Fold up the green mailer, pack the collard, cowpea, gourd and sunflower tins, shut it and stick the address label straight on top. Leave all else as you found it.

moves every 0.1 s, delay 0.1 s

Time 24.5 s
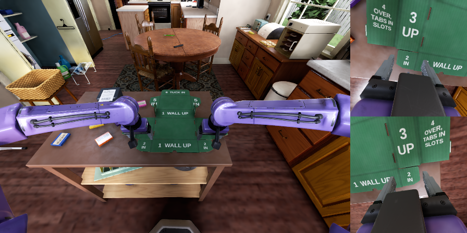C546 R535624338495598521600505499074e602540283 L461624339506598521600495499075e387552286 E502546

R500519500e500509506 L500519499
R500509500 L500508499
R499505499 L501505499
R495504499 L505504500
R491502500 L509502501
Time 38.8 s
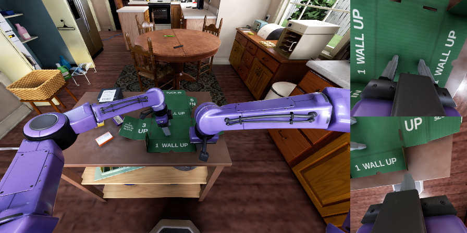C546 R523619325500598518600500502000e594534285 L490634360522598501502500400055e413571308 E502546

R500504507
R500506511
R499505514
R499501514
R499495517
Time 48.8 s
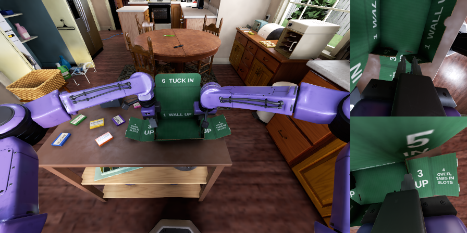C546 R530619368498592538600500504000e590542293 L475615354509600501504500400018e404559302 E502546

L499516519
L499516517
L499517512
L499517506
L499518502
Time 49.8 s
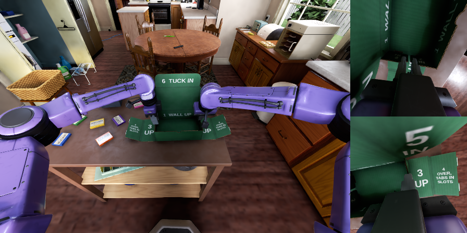C546 R530620368498592538600500504000e589543294 L474621362509599503504503400016e407562305 E502546

R509472504499500503500e513495490
R524470507501501508500e530500482
R538485508502501513500e544512477
R549501510503501516500e551523473
R552507511504501518500e550530471
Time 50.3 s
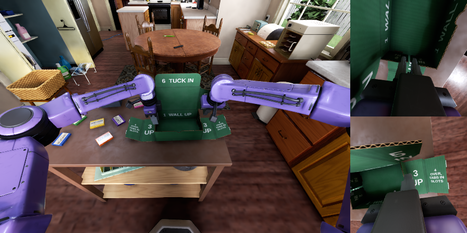C546 R538611369491591540600509503000e599543289 L474621362510599504504503400016e407562304 E502546

R551509511504501518500e544531470
R551508511504501518500e539533469
R551510511504501517500
R549515510504501516500
R536527508503501512500
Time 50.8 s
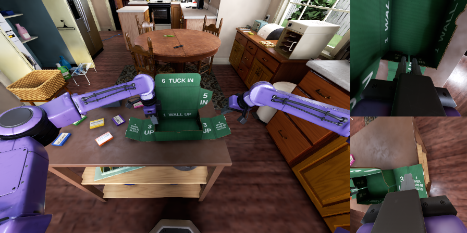C546 R563614373465581546592538503000e620560273 L474620362509599503504503400016e407562304 E502546

R521537506501501507500
R508533505500501503500
R502520504
R500508503
hold
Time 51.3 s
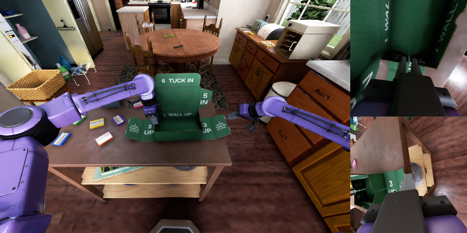C546 R571625374458577549588547503000e622565271 L474620362509600503504503400016e407562304 E502546

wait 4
R499502503
R498501503
hold
hold
hold
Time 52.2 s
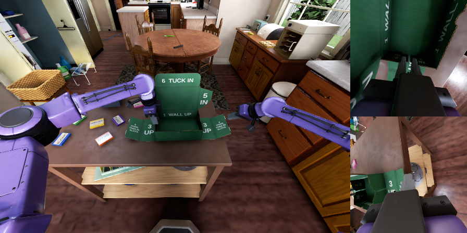C546 R571625374458577549588547503000e622565271 L474620362509600503504503400016e407562304 E502546

R500514503
R497524504500499501500
R485525503499499504500
R470516502499499508500e496509508
R463508501499500511500e496510508
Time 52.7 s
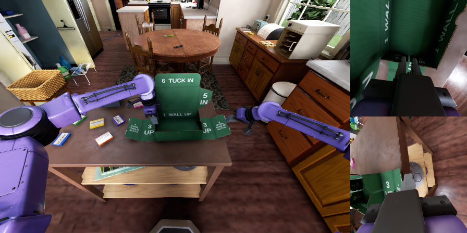C546 R566631374454575548586551504000e621567274 L474620362509600503504503400016e407562304 E502546

R464505501499500512500
R468509500499500510500
R481503503500500506500
R491500502500500504500
R496496502499500503500
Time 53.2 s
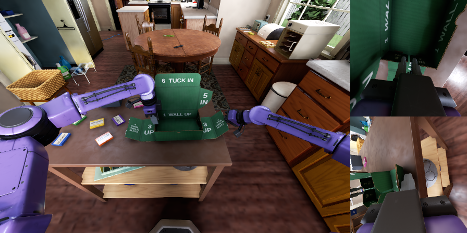C546 R556632374445568548579561503000e620570275 L474620362509600503504503400016e407562304 E502546

R497492503499500504500
R496487503499500505500
R492482503500500505500
R489479502499500505525
R486481502499500505500
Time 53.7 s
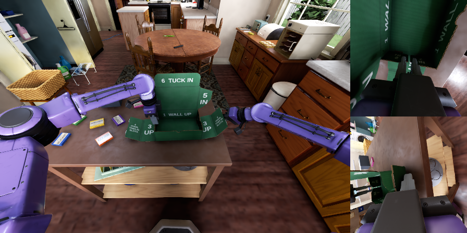C546 R553626374441565548575566503000e620570275 L474620362509600503504503400016e407562304 E502546

R485486502499500506540
R483492502500500506525
R482495502500500505500
R486498502
R491500502499499502500
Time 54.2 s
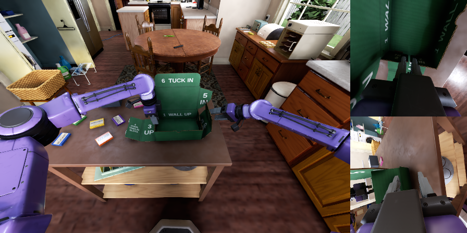C546 R547620373436560548569572503050e620568275 L474620362509600503504503400016e407562304 E502546

hold
hold
R499502503500500500500
hold
hold
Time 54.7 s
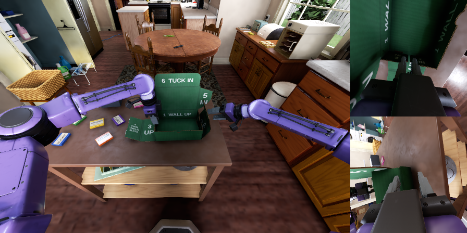C546 R545619373435559547568573503050e620568276 L474620362509600503504503400016e407562304 E502546

R486498503499500501500
R473493503e493494509
R462493502500500501500
R462497502501501498500
R467503501502502491500
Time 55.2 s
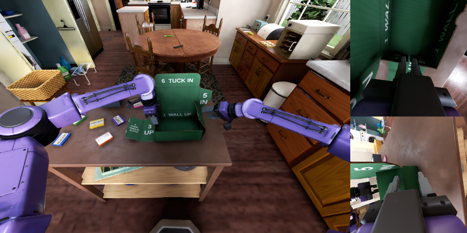C546 R534617373434558548568574503050e616565280 L474621362509600503504503400016e407562304 E502546

R475506501502502484500
R481509501502501479500e468453517
R487511502502501477500e464454515
R493513503503501477500e461457512
R497514503503502477500e458461511
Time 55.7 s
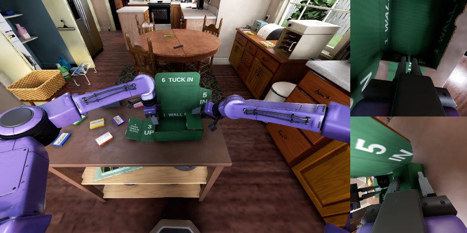C546 R527618372452571552584554504050e606550286 L474621362510599504504503400016e407562305 E502546

R498514503503502477500
R498514503503501476500
R498515503503501476500
R498515503503501477500
R501514503502501477500e462490509
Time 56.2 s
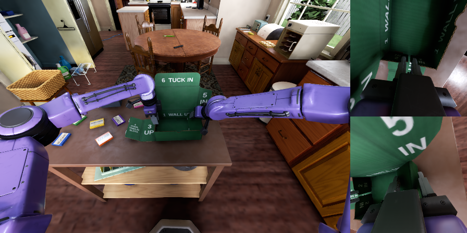C546 R526623372480580557598522504050e587535290 L474620362510599504504503400016e407562304 E502546

R504514504501500478496 L498520499
R508513504500500482500 L498516499
R509512504500500488484 L498512499e502506502
R508510503500500493500 L498511499e501508502
R507508502500500497490 Le501507502
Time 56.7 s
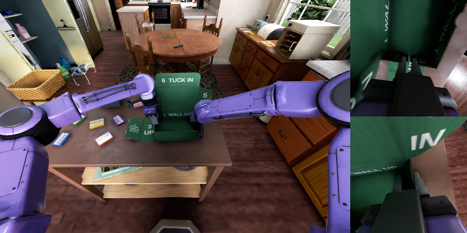C546 R528627372501581559600495505031e574532293 L474620361509600503504503400016e407562304 E502546

R506507502500500499490
R504507502
hold
R503506502
hold
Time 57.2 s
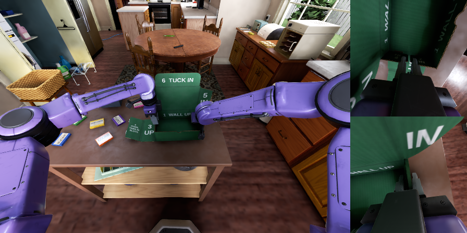C546 R530629372502580559600494505021e574532293 L474620361509600503504502400017e407563304 E502546

hold
R502504502499501499500
hold
hold
R502509503499500499503
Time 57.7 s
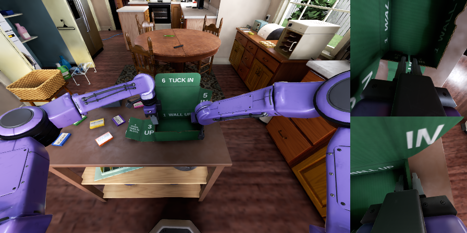C546 R530629372503581559600494504021e574533293 L474620361509600503504502400017e407563304 E502546

R502514504
R502516505
R502515505500500500500
R502515506
R502514506501500500476
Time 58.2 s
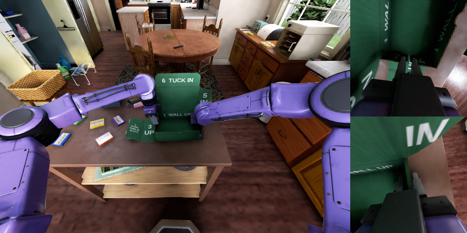C546 R530631373503581558600493504024e573534295 L474620362509600503504503400017e407563305 E502546

hold
hold
hold
R502514506
R502517506
